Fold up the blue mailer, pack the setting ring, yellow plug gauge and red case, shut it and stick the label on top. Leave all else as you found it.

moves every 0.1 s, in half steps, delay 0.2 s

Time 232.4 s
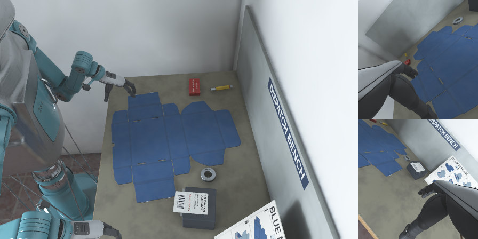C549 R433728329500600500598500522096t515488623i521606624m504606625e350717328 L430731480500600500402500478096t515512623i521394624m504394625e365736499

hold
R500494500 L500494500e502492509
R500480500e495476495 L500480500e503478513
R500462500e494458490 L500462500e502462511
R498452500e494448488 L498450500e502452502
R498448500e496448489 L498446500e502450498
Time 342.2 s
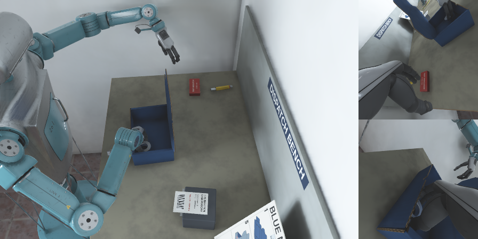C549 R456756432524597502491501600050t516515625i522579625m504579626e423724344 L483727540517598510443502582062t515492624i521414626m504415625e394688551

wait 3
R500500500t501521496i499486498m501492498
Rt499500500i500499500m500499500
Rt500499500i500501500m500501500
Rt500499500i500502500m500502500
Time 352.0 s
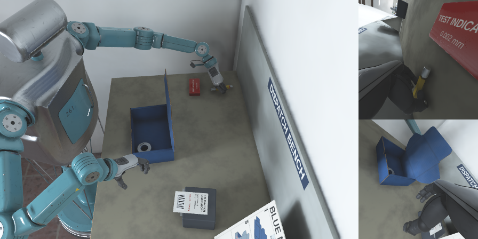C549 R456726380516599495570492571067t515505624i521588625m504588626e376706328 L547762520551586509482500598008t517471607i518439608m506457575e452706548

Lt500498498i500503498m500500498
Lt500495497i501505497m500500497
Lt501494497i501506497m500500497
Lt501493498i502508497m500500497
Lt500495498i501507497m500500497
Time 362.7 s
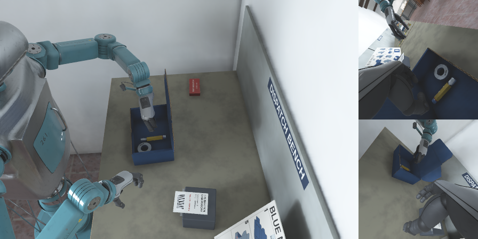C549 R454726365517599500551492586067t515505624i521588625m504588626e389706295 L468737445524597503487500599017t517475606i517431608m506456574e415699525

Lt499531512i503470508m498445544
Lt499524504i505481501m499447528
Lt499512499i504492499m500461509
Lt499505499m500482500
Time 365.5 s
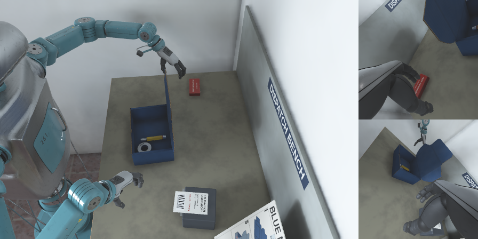C549 R454726365517599499551492586067t515505624i521588625m504588626e389706295 L487737522506600504409504542068t515495625i521411626m504411626e392691546

L576500501495462503500
L571506502495462503500
L559532501497468503500
L545554500500478502500e544510452
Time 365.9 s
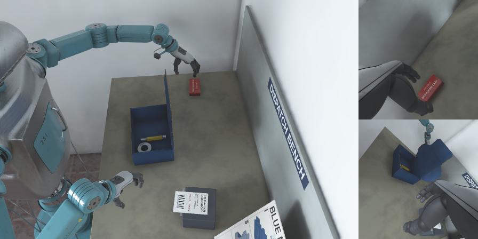C549 R454726365517599499551492586067t515505624i521588625m504588626e389706295 L503737523502600501401502515068t515495625i521411626m504411626e405692537

L527544500500488500500
hold
hold
hold
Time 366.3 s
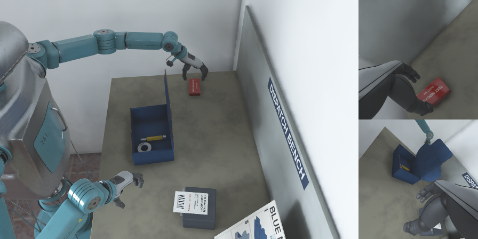C549 R454726365517599499551492586067t515505624i521588625m504588626e389706295 L511745523500600500400500501068t515495625i521411626m504411626e415694527

L502532498500498500500
L502560498500496500500
L500566498
L500550500
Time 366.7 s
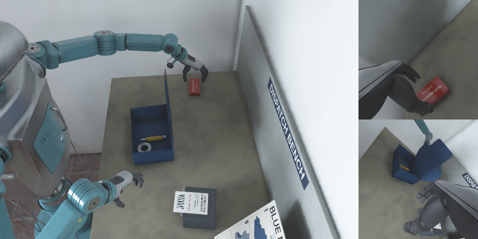C549 R454726365517599500551492586067t515505624i521588625m504588626e389706295 L511749523500600500400500500068t515495625i521411626m504411626e415695526

L500528500500500500500
hold
hold
L500500500
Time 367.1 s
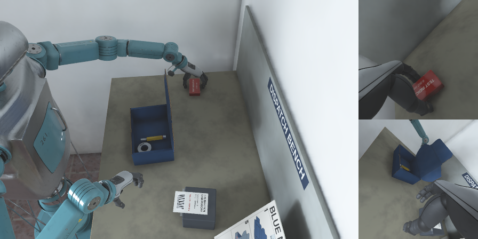C549 R454726365517599500551492586067t515505624i521588625m504588626e389706295 L511758523500600500400500499068t515495625i521411626m504411626e416700523

Lt500498500i500502500m500503500
Lt500496500i500504500m500505500
Li500504500m500505500
Lt500496500i500505500m500505500
Lt500496500i500505500m500505500
Lt500496500i500505500m500505500
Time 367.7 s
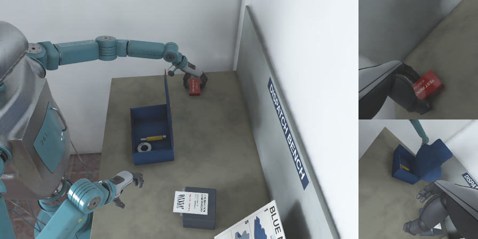C549 R454726365517599500551492586067t515505624i521588625m504588626e389706295 L511758523500600500400500499061t515491625i521415626m504416626e416700523

Lt500496500i500505500m500505500
Lt500496500i500505500m500506500
Lt500496500i500505500m500502500
Lt500501500i500505500m500500499
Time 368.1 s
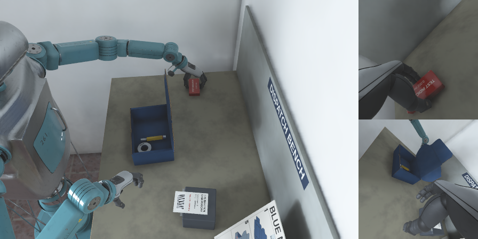C549 R454726365517599500551492586067t515505624i521588625m504588626e389706295 L511758523500600500400500499051t515487625i521421626m504422626e416700523

Lt500493499i500504499m500503499
Lt501484498i500508499m500506499
Lt501476496i499512497m500508498
Lt501478496
Lt501477496i499514497m500510498
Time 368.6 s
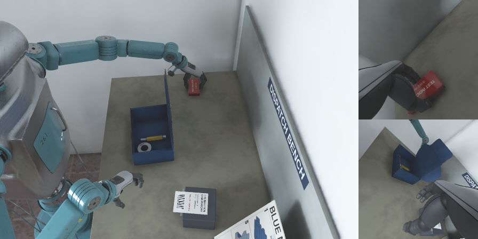C549 R454726365517599500551492586067t515505624i521588625m504588626e389706295 L511758523500600500400500499047t515486624i521424625m504424625e416700523

Lm500509498
hold
L500494500
L500472500
L500444500
L498414500
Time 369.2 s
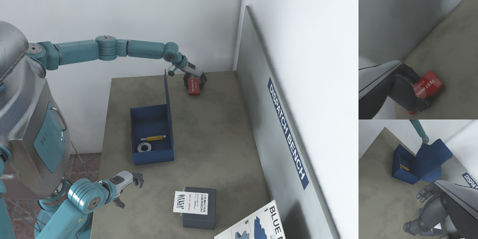C549 R454726365517599500551492586067t515505624i521588625m504588626e389706295 L511757523500600500400500499046t515486624i521424625m504424625e416700523

L492400498500504500500
L472412496500516500500e475462539
L448436492500528502500
L434464493500536502500
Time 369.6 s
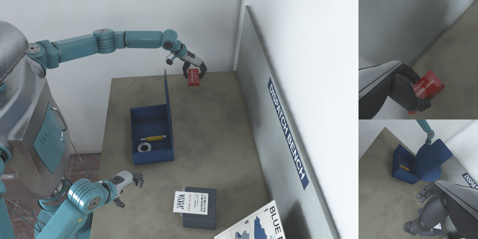C549 R454726365517599500551492586067t515505624i521588625m504588626e389706295 L510739522501600500400501502046t515486624i521424625m504424625e414694528

L432486491498538500500
L430498490498538502500
L431500488500538502500
L429500488500540500500
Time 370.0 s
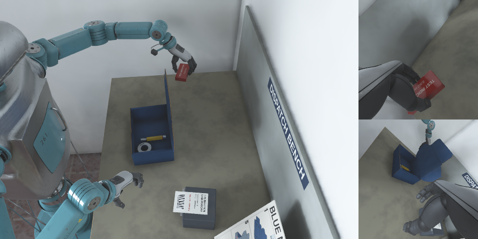C549 R454726365517599500551492586067t515505624i521588625m504588626e389706295 L496733521501600500404501527046t515486624i521424625m504424625e404690538

L429500488500540500500
L430502482498538502500
L430500474498538502500
L427500459500538502500
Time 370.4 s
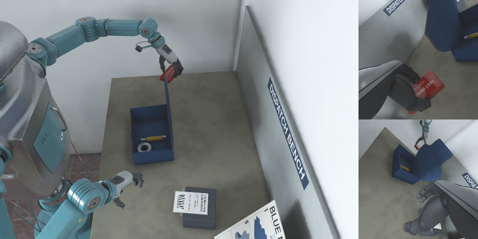C549 R454726365517599500551492586067t515505624i521588625m504588626e389706295 L482732518501600501415500552046t515486624i521424625m504424625e393690545

L427498442500536502500
L435498424500532502500
L446498410500526502500e495494503
L459496401500520500500
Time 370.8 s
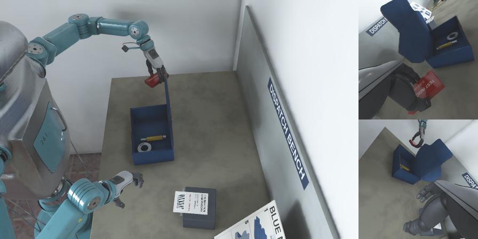C549 R454726365517599500551492586067t515505624i521588625m504588626e389706295 L466732508500600500432500573046t515486624i521424625m504424625e385689549

L468494394498518500500
L481496391498522502500
L494496392500526502500
L509498397500532500500
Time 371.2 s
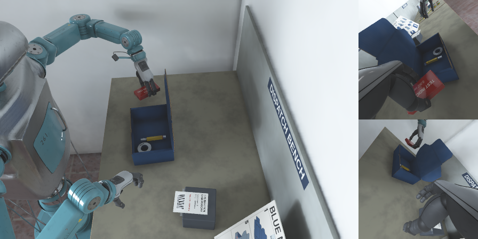C549 R454726365517599499551492586067t515505624i521588625m504588626e389706295 L458731487500600500444500583046t515486624i521424625m504424625e386689549

L519500408498536500500
L522516421498534500500e567518447
L521530435500528500500
L513522462500518500500t500478496i500514498
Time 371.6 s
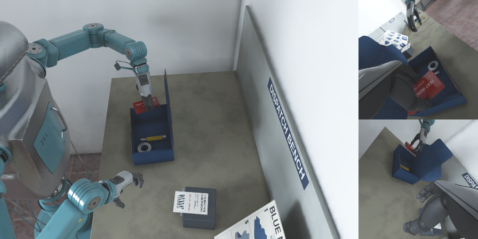C549 R454726365517599499551492586067t515505624i521588625m504588626e389706295 L460731466500600500465500594046t515486624i521424625m504424625e401694540

L503508486
hold
hold
L502538500
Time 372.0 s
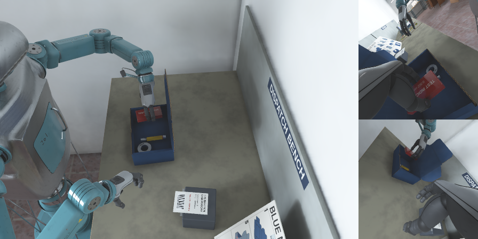C549 R454726365517599500551492586067t515505624i521588625m504588626e389706295 L462735459500600500476500597046t515486624i521425625m504424625e409697533

L500574500500498500500
L500586500
L500576500
L500560500
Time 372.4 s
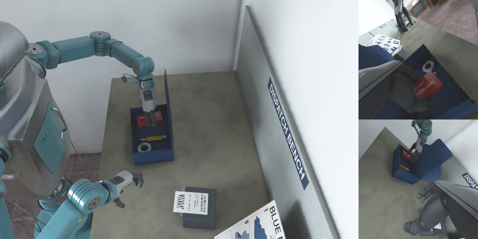C549 R454726365517599500551492586067t515505624i521588625m504588626e389706295 L462745459500600500475500597046t514486624i521425625m504424625e408700532

L500544502
L500522500
hold
hold
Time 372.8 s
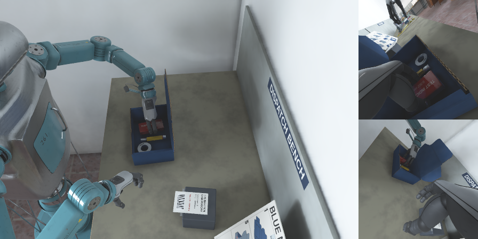C549 R454726365517599500551492586067t515505624i521588625m504588626e389706295 L462757460500600500475500597046t514486624i521425625m504424625e406706531

hold
Lt501489499i500507499m500505499
Lt500501500i500501500m500501500
L500500500i500499500m500499500
Lt500501500i500498500m500498500
Lt500501500i500497500m500497500
Lt500502500i500497500m500497500
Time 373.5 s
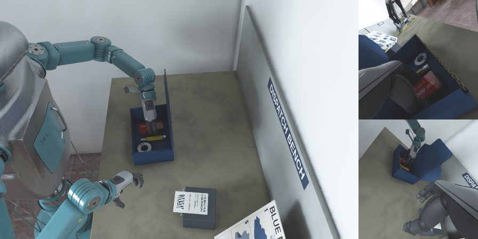C549 R454726365517599500551492586067t515505624i521588625m504588626e389706295 L462757459500600500475500597050t515488624i521424626m504423625e406706531

Lt500504500i500493500m500494500
Lt500502500i500495500
hold
Lt501499500
hold
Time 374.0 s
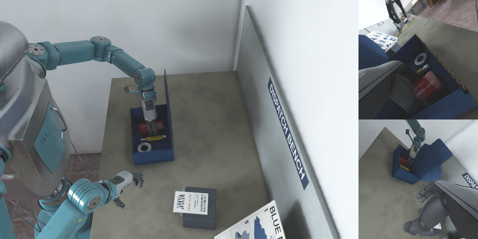C549 R454726365517599500551492586067t515505624i521588625m504588626e389706295 L462757459500600500475500597059t514491625i521417626m504417625e406706531

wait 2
L500474500
L500446500
L500426502e506464512
L500420502
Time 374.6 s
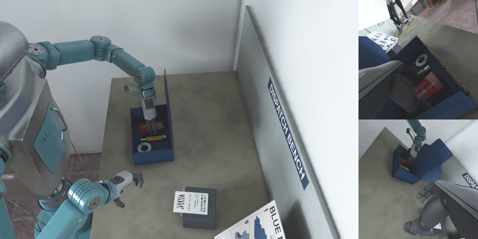C549 R454726365517599500551492586067t515505624i521588625m504588626e389706295 L462754459500600500475500597059t515491624i521417626m504416625e406705531

L500416500
L500420498
L500448500
hold
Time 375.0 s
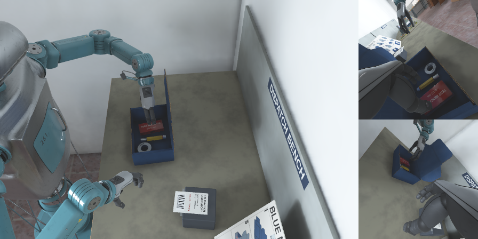C549 R454726365517599500551492586067t515505624i521588625m504588626e389706295 L462737459500600500475500597059t515491624i521417626m504416625e408698533

hold
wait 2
R500498500 L500498498
R500490500e500492500 L500490500e498500498
R500476500e498478502 L500476500500500498500e495496493
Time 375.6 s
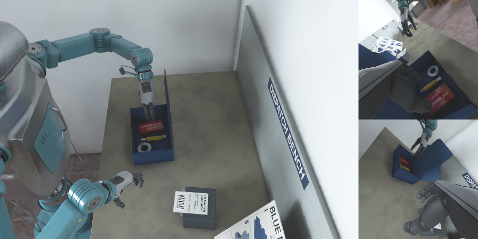C549 R454726365517599500551492586067t515505624i521588625m504588626e389706295 L462732460500600500475500597059t515491624i521417626m504416625e409696533

R498462500e495464503 L498462500e492486488
R498452500e495456503 L498450500e493476486
R498444500500500500500e499454504 L500444500e495472487
R500450500e499456504 L502450500e496470489
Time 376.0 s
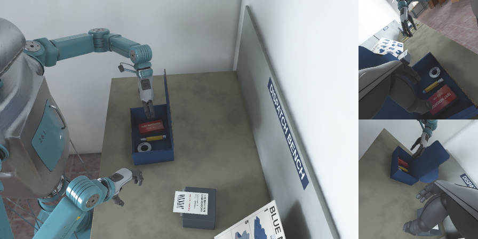C549 R454721365517599500551491586067t515505624i521588625m504588626e389701296 L462727459501600500475500597059t515491624i521417626m504416625e408694531

R500460500e497462503 L500462500e494470490
R500462500e497462505 L500462500e494470490
R500460500e497460505 L500460500e494470490
R500460500e497460503 L500460500e494468490
